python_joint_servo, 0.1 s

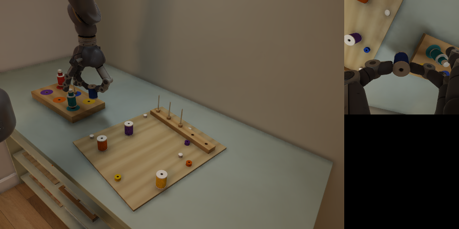R joints -4 41 13 110 -25 36 -83, 552 128 157, -1 0 -100, -19 98 0, 27, tips 0 -27 157, 30 97 176, 0 24 160, -30 94 176. Torso joints 896. Base. Camera -55 -521 606, 76 37 -53, 49 -87 8
arm.servo_j([-0.073, 0.707, 0.221, 1.922, -0.441, 0.635, -1.444])
arm.gripper.move(0.027)
arm.move_thumb(0.000, -0.027, 0.157)
arm.move_index(0.030, 0.097, 0.176)
arm.move_middle(0.000, 0.024, 0.160)
arm.move_ring(-0.030, 0.094, 0.176)
torso.move(0.896)
base.move(0.000, 0.000, 0.000)

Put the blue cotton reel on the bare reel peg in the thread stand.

arm.servo_j([-0.124, 0.748, 0.265, 1.807, -0.489, 0.733, -1.527])
arm.gripper.move(0.013)
arm.move_thumb(0.000, -0.022, 0.155)
arm.move_index(0.030, 0.096, 0.176)
arm.move_middle(0.000, 0.015, 0.156)
